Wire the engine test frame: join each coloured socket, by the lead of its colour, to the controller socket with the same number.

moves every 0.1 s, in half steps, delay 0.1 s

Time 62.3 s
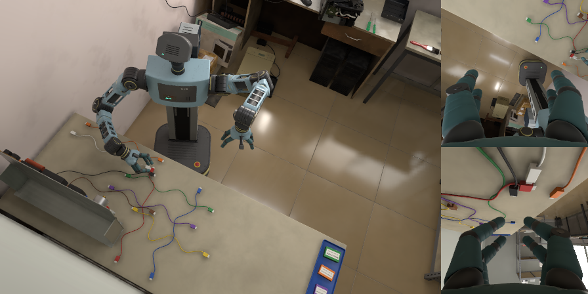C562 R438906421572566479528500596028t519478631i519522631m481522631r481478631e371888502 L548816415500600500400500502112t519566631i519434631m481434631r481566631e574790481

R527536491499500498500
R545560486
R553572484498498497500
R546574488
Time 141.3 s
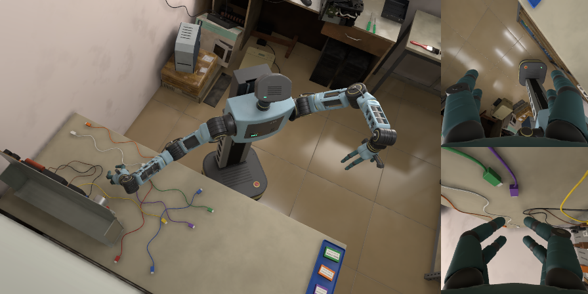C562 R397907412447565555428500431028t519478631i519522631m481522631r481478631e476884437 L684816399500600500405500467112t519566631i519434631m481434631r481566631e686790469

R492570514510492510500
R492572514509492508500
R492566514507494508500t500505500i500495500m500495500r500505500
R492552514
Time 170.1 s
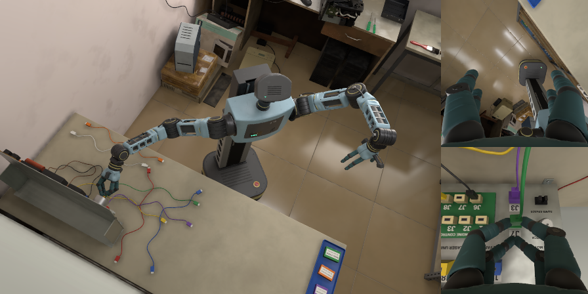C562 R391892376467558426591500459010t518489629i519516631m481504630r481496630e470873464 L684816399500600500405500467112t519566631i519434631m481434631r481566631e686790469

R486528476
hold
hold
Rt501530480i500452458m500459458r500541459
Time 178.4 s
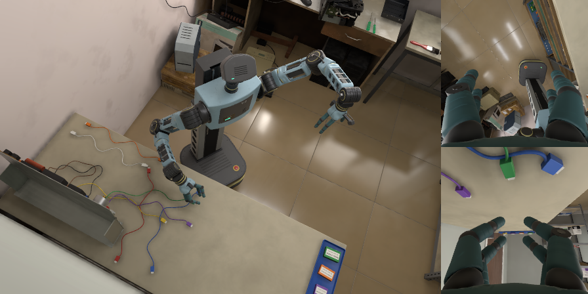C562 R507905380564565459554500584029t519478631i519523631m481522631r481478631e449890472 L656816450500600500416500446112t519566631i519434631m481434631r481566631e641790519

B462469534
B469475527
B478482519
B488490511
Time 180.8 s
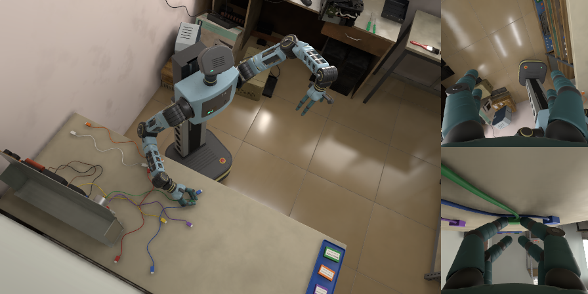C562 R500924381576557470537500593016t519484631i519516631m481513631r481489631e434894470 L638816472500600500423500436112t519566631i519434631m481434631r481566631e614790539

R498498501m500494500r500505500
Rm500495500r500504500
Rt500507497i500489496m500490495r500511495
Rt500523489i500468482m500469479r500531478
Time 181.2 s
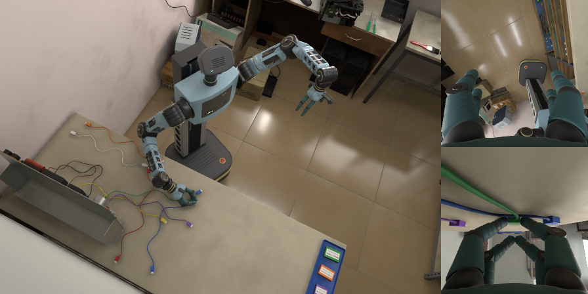C562 R500924381576557470537500593017t519483631i519516631m481508632r481494632e434894470 L638816472500600500423500436112t519566631i519434631m481434631r481566631e614790539

R499496503t500526487i500464478m500466474r500534473
R498488504t500518492i500472485m500473482r500527482
R495480503m500474483
R491464505
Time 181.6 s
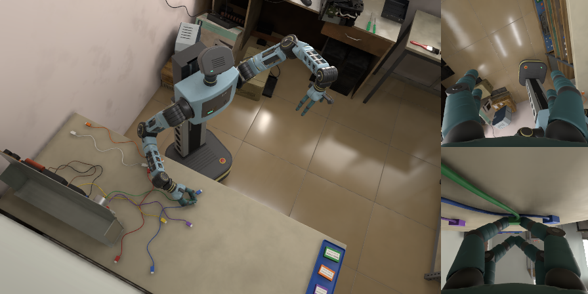C562 R500924381576557470537500593012t519486630i519514630m481506630r481496630e434893470 L638816472500600500423500436112t519566631i519434631m481434631r481566631e614790539

R488452507
R488450507
R490456506
R493472504
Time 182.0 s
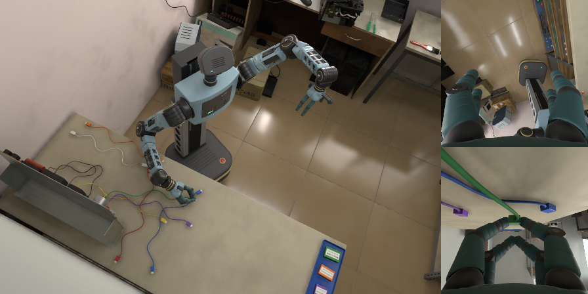C562 R498917382576557470537500593012t519486630i519514630m481506630r481496630e432892471 L638816472500600500423500436112t519566631i519434631m481434631r481566631e614790539

hold
hold
hold
R477498508498506501500
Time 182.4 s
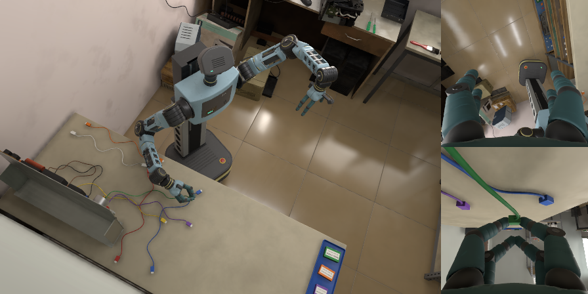C562 R498913382576557470537500593012t519486630i519514630m481506630r481496630e431891471 L638816472500600500423500436112t519566631i519434631m481434631r481566631e614790539

R452496516497514499500e506494547
R412494527499526498500e510484582
R382492535499536498500t500519491i500469482m500471480r500529479e517476603
R360490540499542498500t500523488i500464477m500467474r500533474
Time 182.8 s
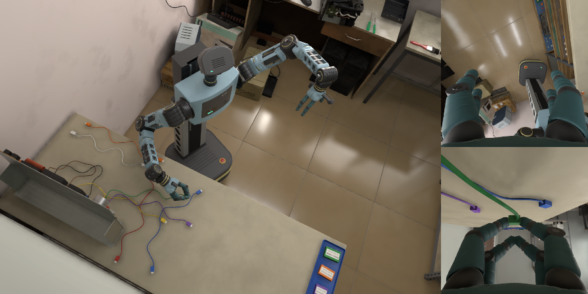C562 R488913384573557463545500589012t519486630i519514630m481506630r481496630e432890477 L638816472500600500423500436112t519566631i519434631m481434631r481566631e614790539

R348490545499546498500t500526485i500460471m500463468r500537468
R344490545497548499500t500530482i500456465m500459462r500540461e555478593
R344492545497548499500t500533478i500454459m500457456r500543455e562488577
R345492546497548499500t500535475i500451452m500455449r500545448e558490562
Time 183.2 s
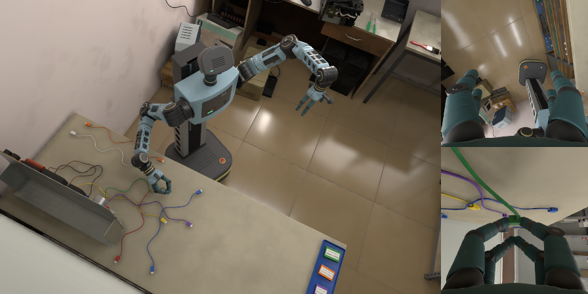C562 R463911391561556444567500574011t519487630i519514630m481505630r481496630e436885495 L638816472500600500423500436112t519566631i519434631m481434631r481566631e614790539

R345492546499548498500
R345490546499548498500m500455450
R342490546499548498500
R344490545497548499500e527504510
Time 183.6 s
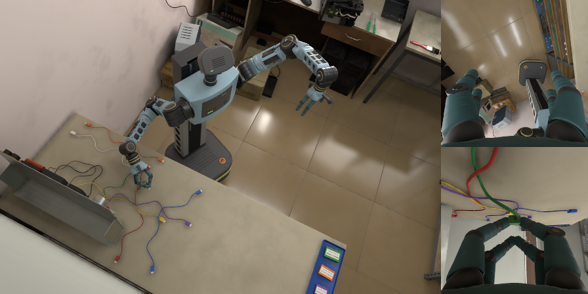C562 R436909397544555429585500553010t519487629i519514630m481505630r481496630e444882505 L638816472500600500423500436112t519566631i519434631m481434631r481566631e614790539

R344490545497548499500e520510503
R345488546497548499500
R346484548499548498500e501508493
R346478548498548501500e495510487
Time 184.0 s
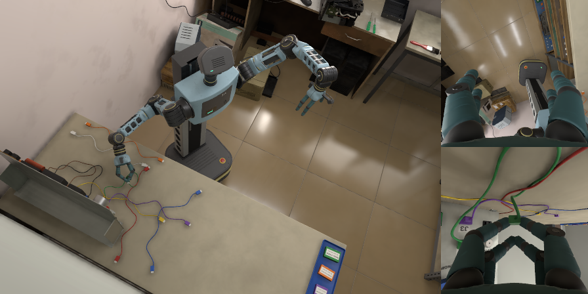C562 R410907404524554419596500529010t519487629i519514630m481505630r481496630e446882506 L638816472500600500423500436112t519566631i519434631m481434631r481566631e614790539

R347474547498550501500
R348474540498550501500
R350474527497552499500
R360480488497554499500
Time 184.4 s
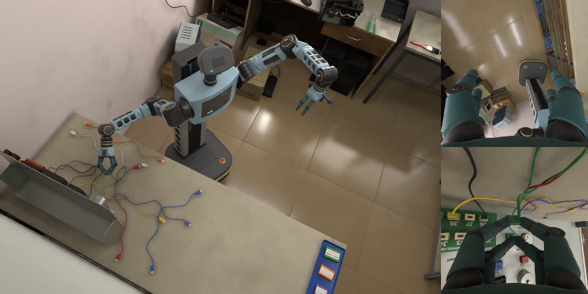C562 R384903411501553415600500501010t519487629i519514630m481505630r481496630e444883504 L638816472500600500423500436112t519566631i519434631m481434631r481566631e614790539

R373490443497556499500
R395506403498554501500
R420520387498546501500
R446540404499532503500
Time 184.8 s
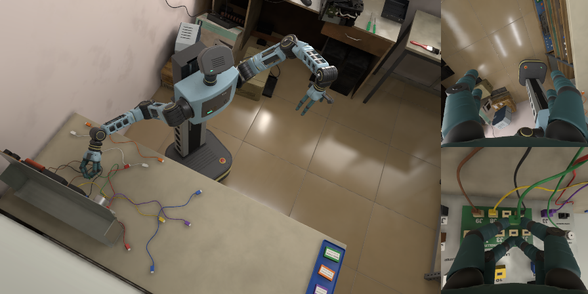C562 R362902402476552418596499471010t519487629i519514630m481505630r481496630e435882497 L638816472500600500423500436112t519566631i519434631m481434631r481566631e614790539

R465554430499518503500
R481560458t500534477i500451451
R489554472
R496538484500502500500
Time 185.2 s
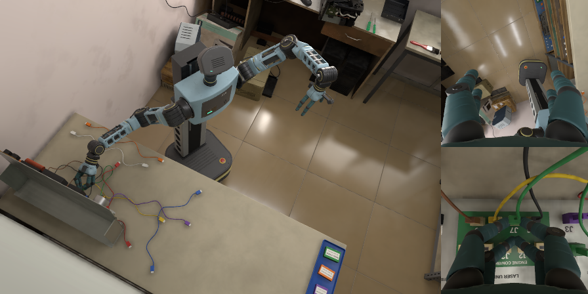C562 R356911390467551421592500462010t519487629i519514630m481505630r481496630e430885487 L638816472500600500423500436112t519566631i519434631m481434631r481566631e614790539

hold
Rt500531479i500455461m500458458r500542457
Rt500527484i500460470m500462467r500538466
Rt500522489i500466478m500468476r500532475
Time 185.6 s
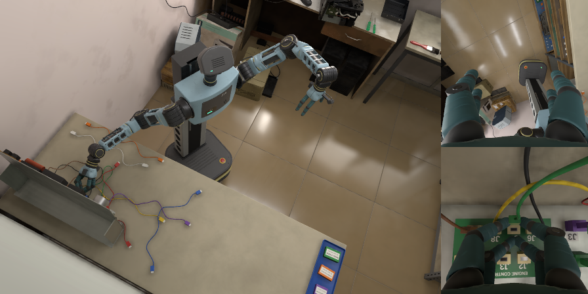C562 R356914389467551421592500461011t519487629i519514630m481505630r481496630e430886484 L638816472500600500423500436112t519566631i519434631m481434631r481566631e614790539

Rt500517492i500472485m500474483r500526482
hold
R498498501
R495490496499500498500
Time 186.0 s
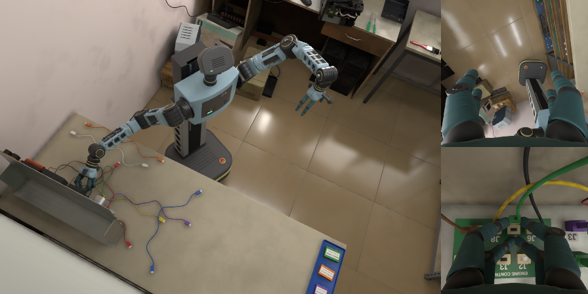C562 R356914389467552421592500461012t519487629i519514630m481506630r481496630e430886484 L638816472500600500423500436112t519566631i519434631m481434631r481566631e614790539

R491480489
R490478483498500497500
R489482481
R492490482
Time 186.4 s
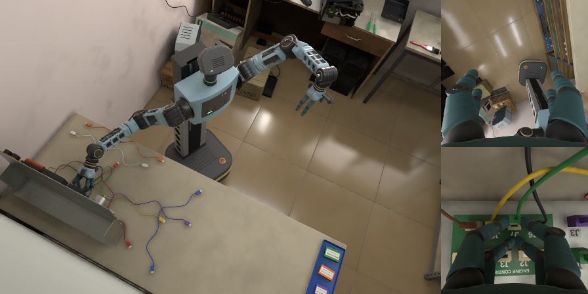C562 R355912387467552421592498461012t519487629i519514630m481506630r481496630e428885483 L638816472500600500423500436112t519566631i519434631m481434631r481566631e614790539

R492496486
R495498491
R497500495
R497500495t500521490i500466480m500469478r500531477
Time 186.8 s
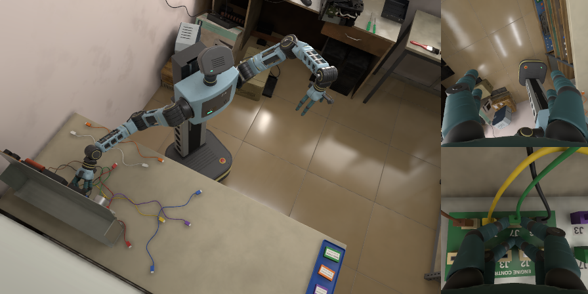C562 R353911385468552421592498461012t519487629i519514630m481506630r481496630e427884481 L638816472500600500423500436112t519566631i519434631m481434631r481566631e614790539

Rt500525487i500462474m500465472r500535471
Rt500528483i500458468m500461465r500539464
Rt500531480i500455462m500458459r500542458
Rt500534477i500452456m500456453r500544452
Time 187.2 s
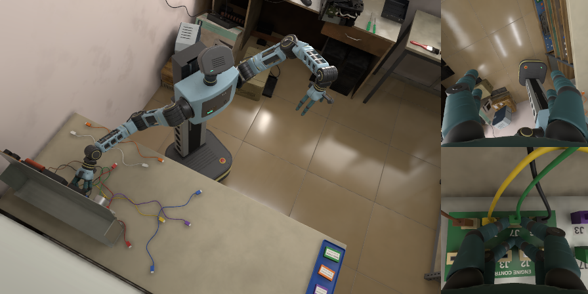C562 R353911384468552421592498461011t519487629i519514630m481505630r481496630e426884480 L638816473500600500423500436112t519566631i519434631m481434631r481566631e614790539

Rt500534475i500451452m500455449r500545448
hold
Rm500455450
R496502493498500501500
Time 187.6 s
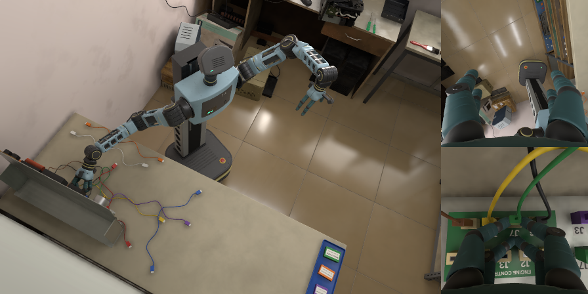C562 R353911384468552421592498461010t519488628i519514630m481505630r481496630e426884480 L638816472500600500423500436112t519566631i519434631m481434631r481566631e614790539

R493504488497500502500
R490504483497498502500
R488506479497498502500
R488506479497498502500
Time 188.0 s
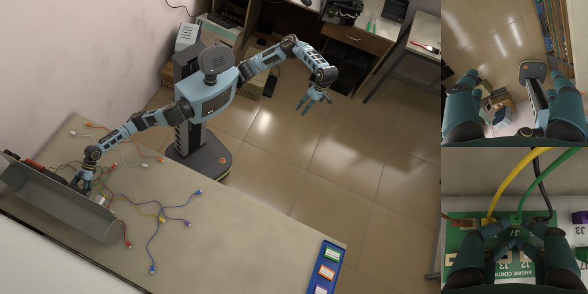C562 R353911384468551420592498461010t519488628i519515630m481505630r481496630e426884479 L638816473500600500423500436112t519566631i519434631m481434631r481566631e614790539

R490508483t499533477
hold
hold
hold
R497504490500500500500t500526484i500457468m500461465r500539464
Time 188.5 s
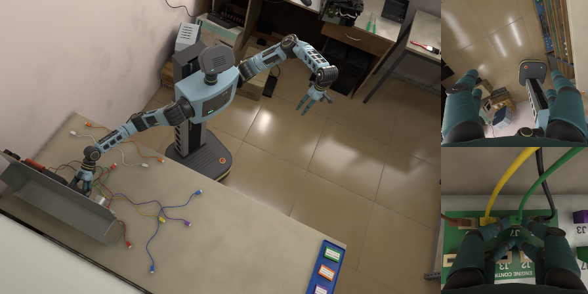C562 R353911383468550420592497462010t518489628i519515631m481505630r481496630e426884478 L639816473500600499423499436112t519566631i519434631m481434631r481566631e614790539

R500502496503502501500t500510496i500483493m500484491r500516491
R502500499t500499500i500501500m500501500r500499500
R504500502t500497500i500503500m500503500r500497500
Rt500496500i500504500m500504500r500496500
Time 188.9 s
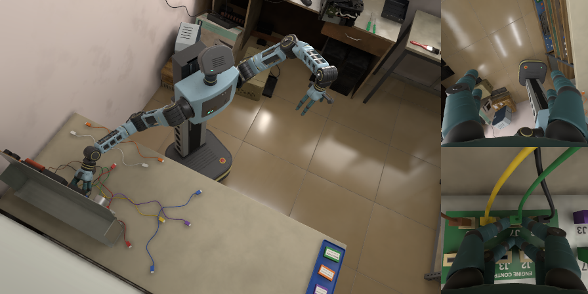C562 R353911383467551421592498461013t518487628i519516631m481506630r481495631e426884479 L638816473500600500423500436112t519566631i519434631m481434631r481566631e614790539

hold
Ri500501500
R503500505i500499500
R509496520500500500500i500498500
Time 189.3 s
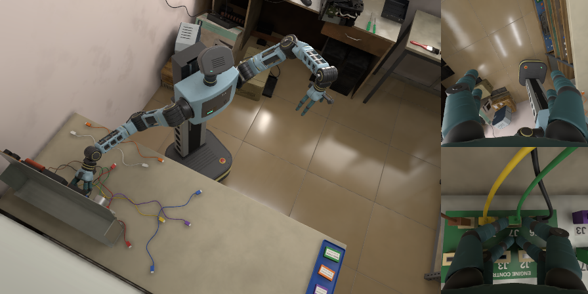C562 R353911383467551421592498461019t518484628i519519631m481510630r481491631e426884480 L638816472500600500423500436112t519566631i519434631m481434631r481566631e614790539

R522492543503500501500t500493501i500503500m500510500r500490500
R538480575509502500500t500491502i500505500m500512500r500486500
R552468599514506497500t500495502m500511500e545490587
R561460615521520488500e552484592
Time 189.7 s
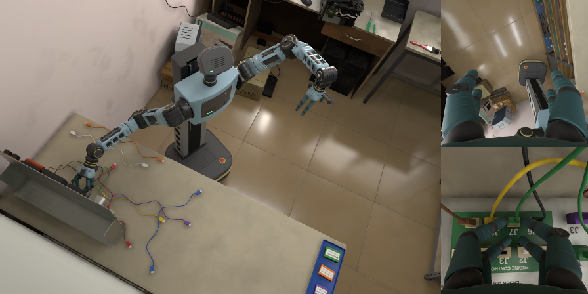C562 R356910389467553422592499460026t518478629i519521631m481517631r481484631e429884486 L638816472500600500423500436112t519566631i519434631m481434631r481566631e614790539

R561460615524532482500e557494573
R552468597525548479500r500498500e551510542
R539480572522558478500e536518512
R529488550520566479500e516520491
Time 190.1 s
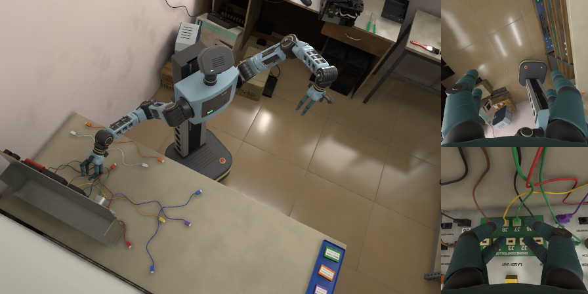C562 R366904408460565435584498446030t518477631i519523631m481523631r481477631e438883499 L638816473500600500423500436112t519566631i519434631m481434631r481566631e614790539

R519494538519570480500
R515494531517570481500
R513494527513566483500
R513496523511554487500
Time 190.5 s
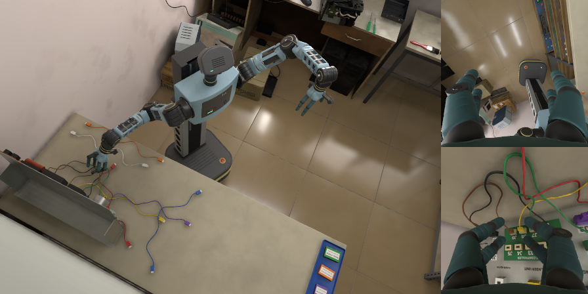C562 R369903416448576461558498418030t518477631i519523631m481523631r481476631e439886496 L638816472500600500423500436112t519566631i519434631m481434631r481566631e614790539

R510498517509542488500
R506498510505526493500
hold
R501500502502504499500
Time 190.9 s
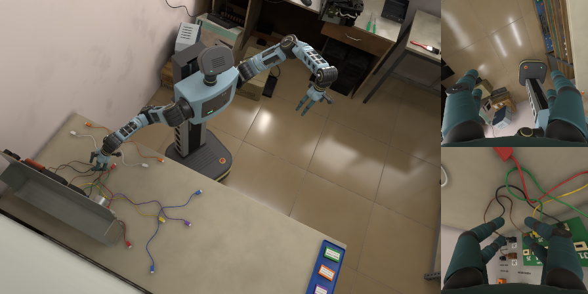C562 R371902420446581480534499406030t518477631i519523631m481523631r481476631e436887492 L638816472500600500423500436112t519566631i519434631m481434631r481566631e614790539

R500500500
hold
hold
hold
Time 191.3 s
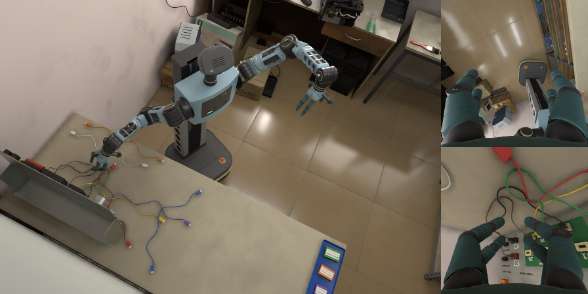C562 R371902420446582481532500405030t518477631i519523631m481523631r481476631e436887491 L638816472500600500423500436112t519566631i519434631m481434631r481566631e614790539

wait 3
R500502500
L499496503
Re507494501 L499490503e500490500
Re510488501 L500484500e500482500
Re513482502 L500478500e500476500
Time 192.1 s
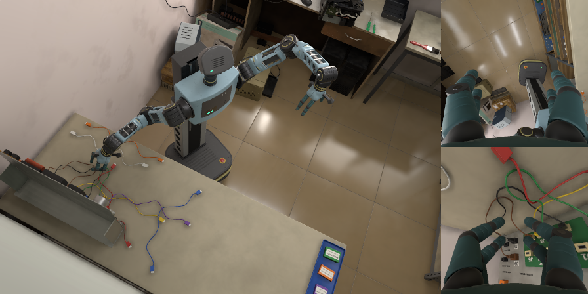C562 R371903420446582481532500405030t518477631i519523631m481523631r481476631e436887491 L638815472500600500423500436112t519566631i519434631m481434631r481566631e614790539

Re514480504 L501474502e500472500
Re514476504 L499468503e500468500
Re516472505 L499462503e500462500
Re518466504 L498458501e500458500
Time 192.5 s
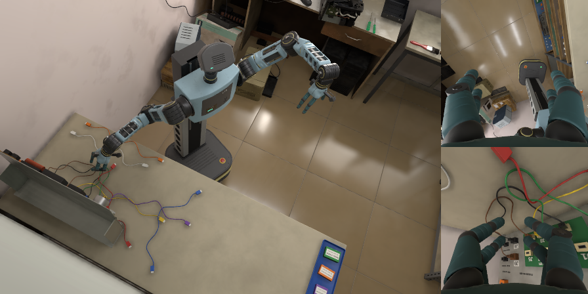C562 R371902419446582481532500405030t518477631i519523631m481523631r481476631e438884491 L638810472500600500423500436112t519566631i519434631m481434631r481566631e614785539

Re520464503 L498454501e500454500
R499502503e520460503 L498450501e500450500
Re520458503 L501448502e500448500
Re519456501 L501444502e500446500
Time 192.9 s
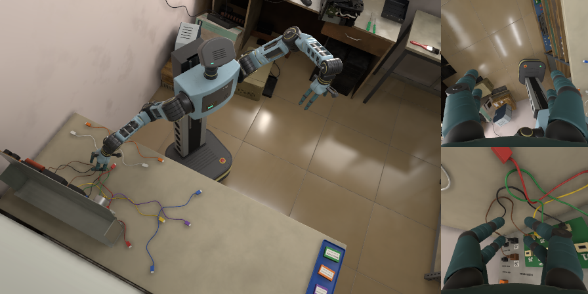C562 R371903420446582482532500405030t518477631i519523631m481523631r481476631e441878492 L638802472500600500423500436112t519566631i519434631m481434631r481566631e614778539

Re518456499 L499444503e500446500
Re518456499 L498442501e499446498
Re515456498 L498442501e499446498
Re514456497 L498442501e499446498
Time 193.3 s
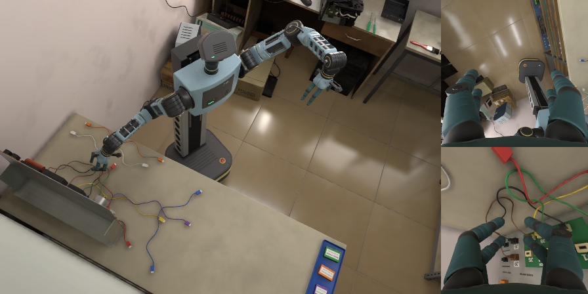C562 R371903420446582482532500405030t518477631i519523631m481523631r481476631e444870492 L638793472500600500423500436112t519566631i519434631m481434631r481566631e614769539

Re514456497 L499444503e500446500
Re513456495 L499446503e500446500
R501498502e513456495 L501448502e500448500
Re512456493 L501452502e501448502
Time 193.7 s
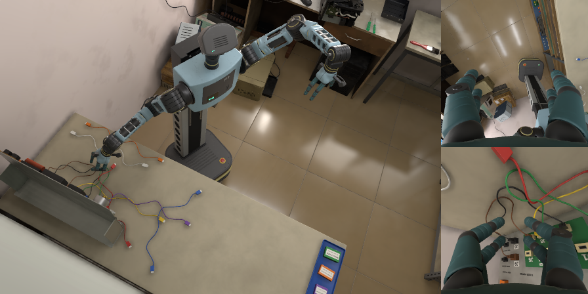C562 R371903420446582482532500405030t518477631i519523631m481523631r481476631e446863491 L638783472500600500423500436112t519566631i519434631m481434631r481566631e614760538

Re510456494 L500454500e502450503
Re508460493 L498458501e502456503
Re506466494 L498462501e501462502
Re506474494 L499468503e500468500
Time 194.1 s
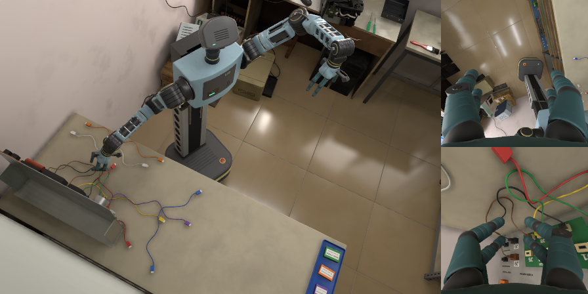C562 R371903420446582482532500405030t518477631i519523631m481523631r481476631e448856490 L638776472500600500423500436112t519566631i519434631m481434631r481566631e614751539

Re504478495 L499474503e500474500
R498498501 L499480503e500480500
L498486501e500486500
hold
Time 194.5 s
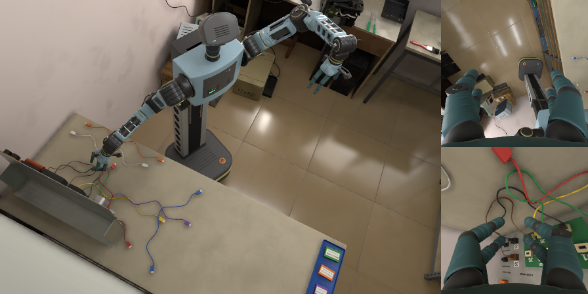C562 R371903420446582481532500405030t518477631i519523631m481523631r481476631e449852489 L638772472500600500423500436112t519566631i519434631m481434631r481566631e615746539

hold
L499498503
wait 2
R502500503499510498500
R503500505498524497500
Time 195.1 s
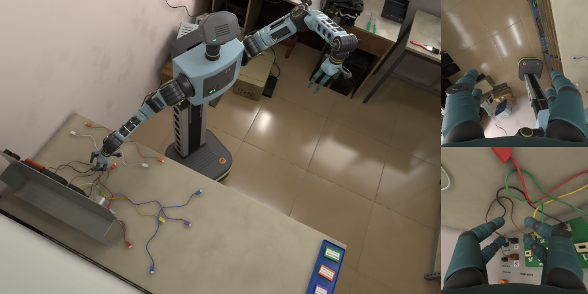C562 R371903420446582481532500405030t518477631i519523631m481523631r481476631e449851489 L638771472500600500423500436112t519566631i519434631m481434631r481566631e615745539

R507502508498542492500
R508504509497554490500
R509506511496564489500
R510508513498570488500
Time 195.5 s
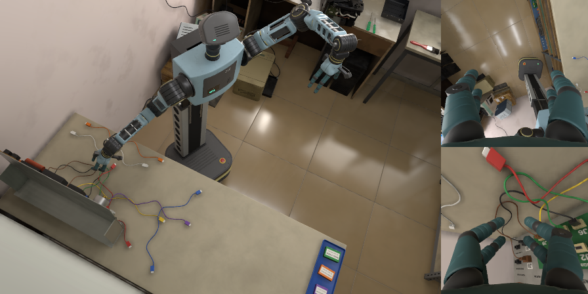C562 R372903421446584493509497400030t518477631i519523631m481523631r481476631e450853485 L638771472500600500423500436112t519566631i519434631m481434631r481566631e615745539

R510506513498572488500 L498498501
R511508515498572488500
R512506516496572489500
R513506515496572489500
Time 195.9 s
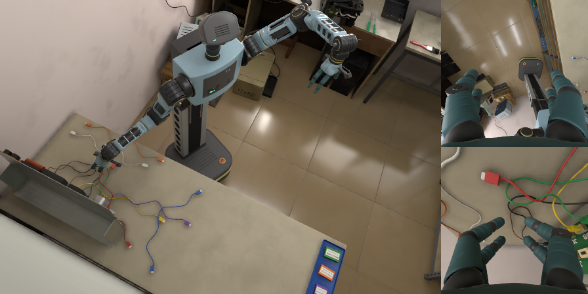C562 R374905424454588513467496406030t518477631i519523631m481523631r481476631e452857474 L638771472500600500423500436112t519566631i519434631m481434631r481566631e614745539

R515506514494572490500
R515508514494572490500
R515508514492572491500
R515508514492572493500
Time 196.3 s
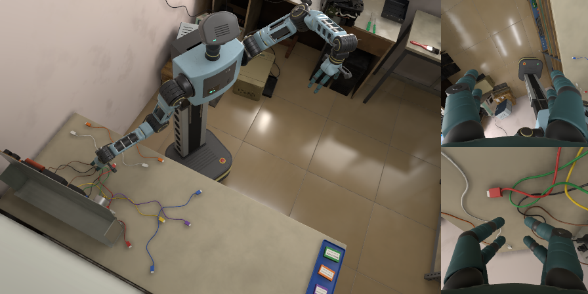C562 R377906427468591526431497428030t518477631i519523631m481523631r481476631e452858464 L638771472500600500423500436112t519566631i519434631m481434631r481566631e614745539

R517508513490572494500
R520508514490572494500
R519506512488572495500
R520508511489572497500
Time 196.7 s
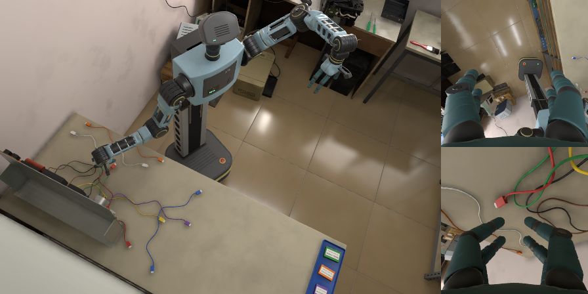C562 R380908429484594531407497463030t518477631i519523631m481523631r481476631e452858456 L638771472500600500423500436112t519566631i519434631m481434631r481566631e614745539

R520508511487572498500
R520508511487570498500
R519508510488570500500
R521508509488570500500
